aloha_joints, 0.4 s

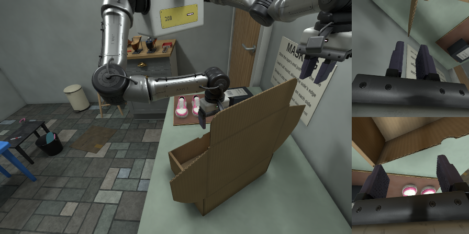R joints 48 34 -75 104 56 -88 83, 439 -132 144, -2 1 -100, -29 -96 0, 82. L joints 76 -7 -54 42 52 -102 -56, 664 -22 365, 0 0 -100, -99 10 0, 24. Torso joints 684. Base. Camera 796 -522 564, -68 42 -60, 58 81 -9
[1.318, -0.114, -0.949, 0.739, 0.912, -1.783, -0.974, 0.25, 0.833, 0.598, -1.317, 1.814, 0.970, -1.528, 1.445, 0.87, 0.684, 0.000, 0.000, 0.000]

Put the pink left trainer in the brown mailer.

[1.318, -0.114, -0.949, 0.738, 0.911, -1.782, -0.975, 0.25, 0.739, 0.535, -1.364, 2.012, 0.863, -1.618, 1.791, 0.87, 0.685, 0.000, 0.000, 0.000]
